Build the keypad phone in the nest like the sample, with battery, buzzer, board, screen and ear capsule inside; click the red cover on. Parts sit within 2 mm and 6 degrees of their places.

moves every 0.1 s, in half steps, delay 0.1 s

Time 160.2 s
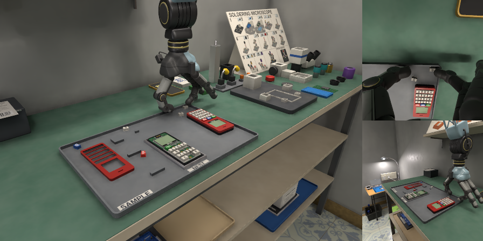C526 R500581440502600501577497564053t500461662i530624657m500537664r470624657e521413384

R489498489
R493500491
R497500496
R500496500t500502497m500498497
R500492500t500506496m500495496
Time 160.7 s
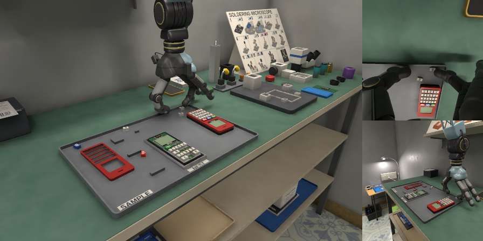C526 R498581438502600502577497564053t500461662i530624657m500537664r470624657e519412384

R500490498t500509497m500492497
R500488500t500510498m500490499
R502486502m500489499
R505486505t500505500m500489500
R507488505t500506500m500495499
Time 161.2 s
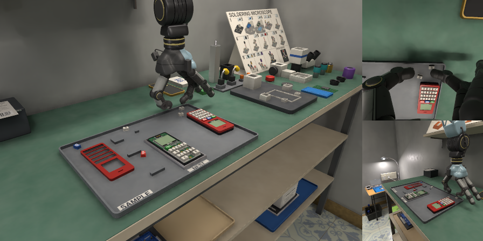C526 R498579438502600502577497564032t500471658i530624657m500526660r470624657e519409384

R507492505m500495500
R509496507t500502500m500497500
R509498507t500503500
R509498507t500503500
R507500507t500504500m500499500
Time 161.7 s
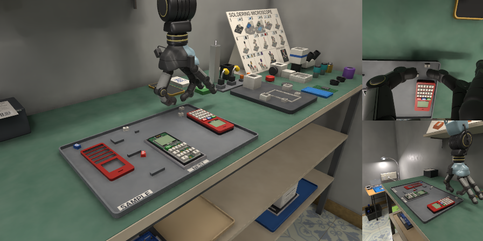C526 R500577440502600501577497564019t500476658i530624657m500518660r470624657e521408384

R507504507t500500499i500499502m500498499r500498502
R507506507500500498500t500501500i500501500m500499500r500501500
R507508507r500500501
R506512503t500501500i500498501m500499500r500498502
R504512500i500500499m500501500r500499500e510512501
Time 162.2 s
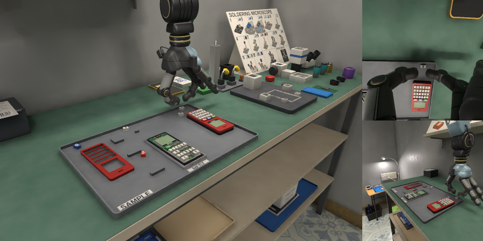C526 R502578442503600501577497564015t500478658i530624657m500517660r470625657e522410384

R502510500t500502500i500501499r500501499
R500508500i500502499m500501500
hold
Rr500504496
hold
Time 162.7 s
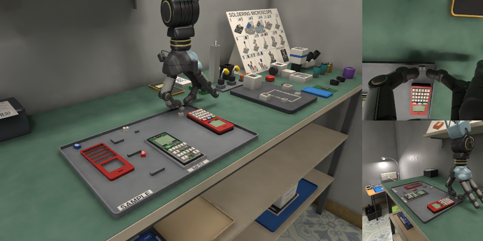C526 R503581442503600501577497564014t500480658i530626656m500518660r470622660e523413384

hold
Rr500503497
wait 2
R500506500500500502500
R498512500t500502500m500498500
R500512500498500502500t500505500m500495500
R498508502
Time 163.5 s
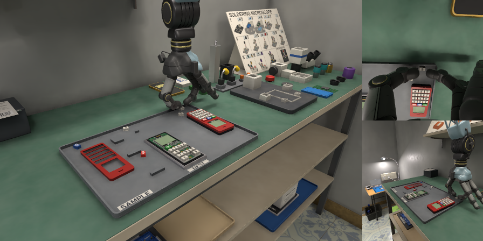C526 R503582442502600501577497564014t500481658i530625657m500517660r470621660e524414385

R500506500t500501499i500499501m500499499r500503497
Rt500499500i500499500m500499500r500504497
Rt500500499i500499501m500498499r500503498
Ri500498502r500501499
hold
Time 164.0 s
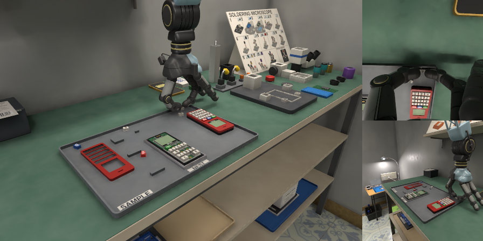C526 R502583442502600500577498564008t500483658i530622659m500514660r470623659e524416385

R500498500i500499500r500498501
R500494500i500499501
R500488498
R501474494500494500500i500497502
R499460488500484500500i500499501r500505496
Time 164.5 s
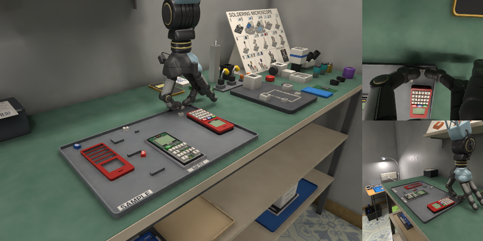C526 R503582442502600501577498564008t500483658i530622660m500514660r470616664e524414385

R501458476500462500500
R501464458500440500500i500499501
R503476446500422500500i500500499
R504484438500410500500e532464498
R504494434500406500500i500500499e534474498
